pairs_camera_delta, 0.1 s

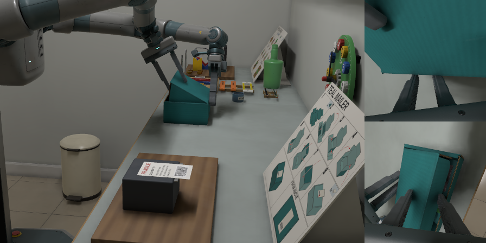R -21 -145 1683, 46 85 26, -89 43 14, 57. L 116 -76 1698, -8 98 -18, 10 19 98, 30. Base. Camera 1332, 3 -95 -30

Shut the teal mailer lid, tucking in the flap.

R: position x=-3 y=+11 z=+3 rotation rx=+0.1 ry=-0.1 rz=+0.6 grip=-1 | L: position x=+0 y=+0 z=+0 rotation rx=+0.0 ry=+0.1 rz=+0.2 | base forward=+0 left=+0 turn_left=+0.0
